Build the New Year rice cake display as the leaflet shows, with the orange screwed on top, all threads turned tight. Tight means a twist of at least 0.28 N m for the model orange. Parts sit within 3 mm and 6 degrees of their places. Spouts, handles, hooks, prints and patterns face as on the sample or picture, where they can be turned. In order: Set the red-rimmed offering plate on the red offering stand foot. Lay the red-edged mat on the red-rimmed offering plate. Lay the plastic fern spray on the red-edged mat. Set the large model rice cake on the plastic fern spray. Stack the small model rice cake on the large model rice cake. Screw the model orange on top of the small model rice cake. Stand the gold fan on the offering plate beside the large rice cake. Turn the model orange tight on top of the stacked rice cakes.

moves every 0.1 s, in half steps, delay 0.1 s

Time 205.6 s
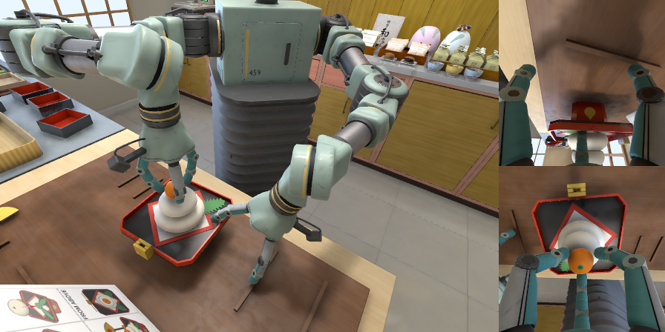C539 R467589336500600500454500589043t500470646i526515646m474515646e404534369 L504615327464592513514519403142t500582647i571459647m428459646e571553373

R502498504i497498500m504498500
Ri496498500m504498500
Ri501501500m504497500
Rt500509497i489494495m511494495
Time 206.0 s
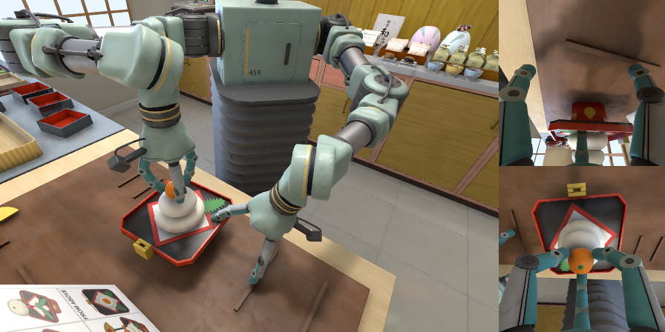C539 R467589337500600500454500589039t500469646i523513647m478512647e404534369 L504615327464592513514519403142t500582647i571459647m428459647e571553373

Rt500523491i473485485m527485484 Lm506503502
Rt500533483i461478471m538478469
Rt500533482i462478470m538478468
Rt500528485i466481476m534481474 Lm507503503
R501498502500490500500t500528486m533481475
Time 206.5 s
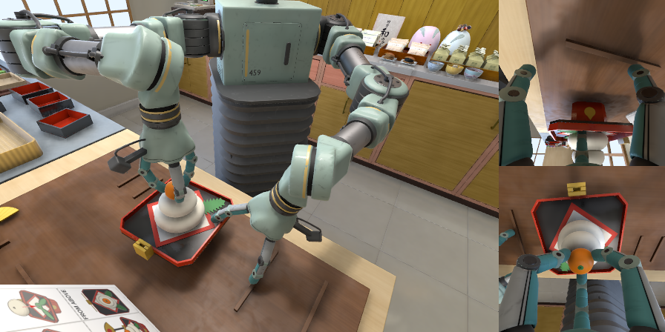C539 R467589336500600500454500589033t500473645i521512645m481511646e404534369 L504615327464592513514519403142t500582647i571459647m429459646e571553373

R502498504500462500500t500527486
R502498504500426500500
R502496504500388500500
R502496504500362500500
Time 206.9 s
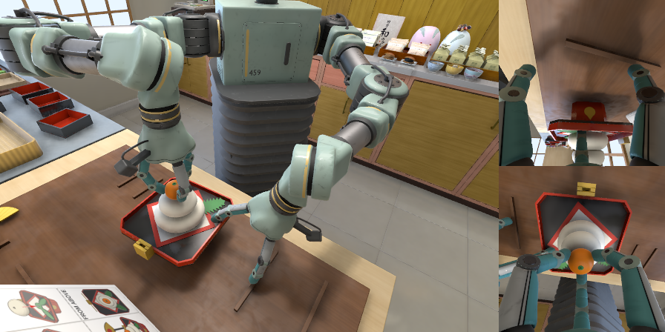C539 R467589336500600500435500576033t500473645i521513645m481511646e404534369 L504615327464592513514519403142t500582647i571459647m429458647e571553373

R503496503500348500500t500528486i466479475m535481474
R503496503498342501500t500529485i465479474m535480473 Lm506504503
R503496503498340501500t500531483i463477470m538479469
R503498503498340501500m538478468 Lm506505502
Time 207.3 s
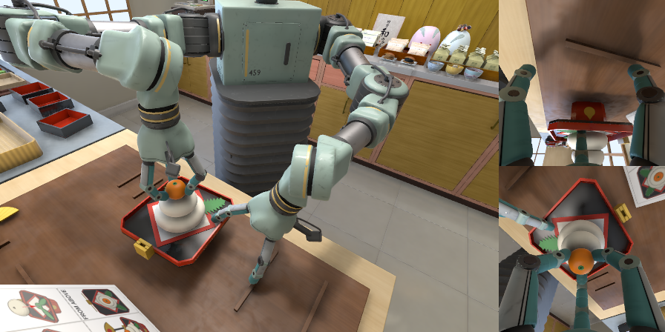C539 R466589336500600500400500504033t500473645i521513645m481511646e404530370 L504615327464592513514520403142t500582647i571459647m429458647e571553373

R503498503500340500500i462477470
R503498503501340502500
R503498503501340502500 Lm505505502
R504496505500344500500
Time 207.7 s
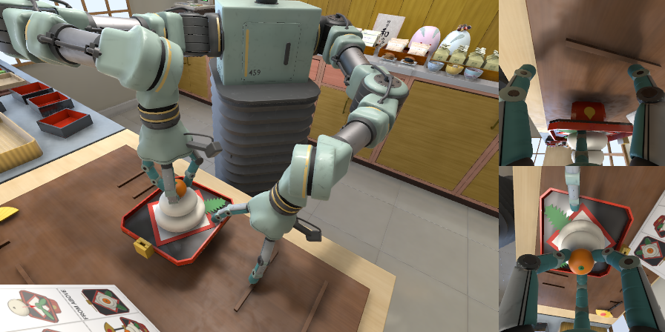C539 R466589336500600500434500425033t500474645i521513645m481511646e405527370 L504615327464592513514520403142t500582647i571459647m430459646e571553373

R503498505500360500500
R503498505500386500500
R503498505500428500500
Lm506504503
